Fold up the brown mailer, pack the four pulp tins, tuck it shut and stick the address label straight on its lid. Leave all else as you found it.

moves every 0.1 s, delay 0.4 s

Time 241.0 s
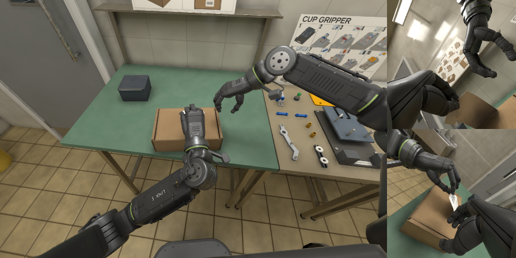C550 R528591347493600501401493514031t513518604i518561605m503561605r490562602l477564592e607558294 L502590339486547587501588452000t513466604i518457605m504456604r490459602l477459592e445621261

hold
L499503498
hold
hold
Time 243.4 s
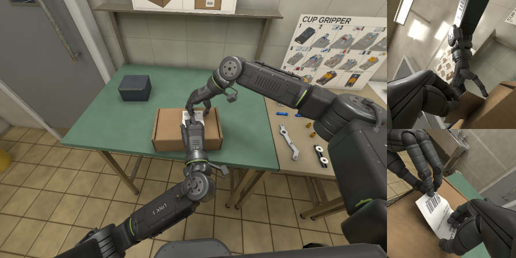C550 R506605355499600500400499500030t513518604i518561605m503560605r490562602l477564592e585563309 L502598336486547587502588453000t513466604i518456605m503455605r490459602l477459592e444624254

Lt500501500i500498500m500498500r500498500l500498500
Rm500503501 Lt500502500i500498500m500497500r500497500l500497500
Lt500503500i500497500m500497500r500497500l500497500
Lt500507500i500493500m500494500r500493500l500493500
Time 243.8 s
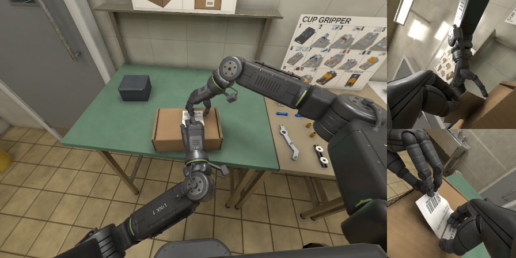C550 R506605355499600500400499500030t513518604i518561605m504560605r490562602l477564592e585563309 L502598336486547587502588453000t513466604i518456606m503455605r490459602l477459592e444624254

Ri500501500 Lt500511500i500490500m500492500r500492500l500489500
Lt500511500r500491500l500491500
Rm499503501 Lt500510500i500495500r500493500l500493500
Ll500495500
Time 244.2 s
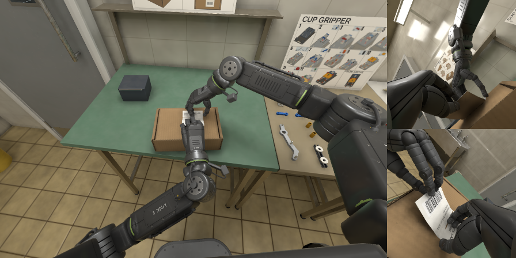C550 R506605355499600500400499500030t513518604i518561605m504560605r490562602l477564592e585563309 L502598336486547587502588453002t513468604i518454606m503453605r490456602l477456592e444624254

hold
L500500498i500499500m500499501r500498500l500497500
Ri500501500m500504501 L500500490e503503489
Rm500504502 L500501481t499502499i500497500m500497500r500496500l500497500e505506478
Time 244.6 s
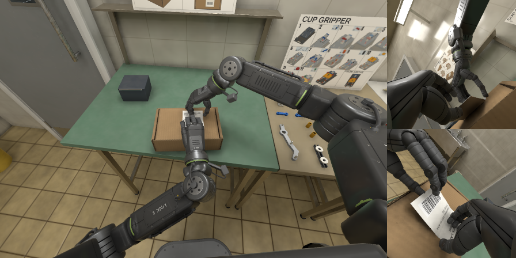C550 R506605355499600500400499500030t513518604i518561605m504560605r490562602l477564592e585563309 L502598336486547587502588453022t513480604i518445606m503445605r490447602l477446592e444624254

L500500472t499500500m500497500e504507472
L497498470500501500500i500496500m500496500r500496500l500496500
L480492478500505498500t500504501i500492500m500491500r500492500l500492500
L461485490500509497500t500510500i500487500m500487500r500487500l500487500
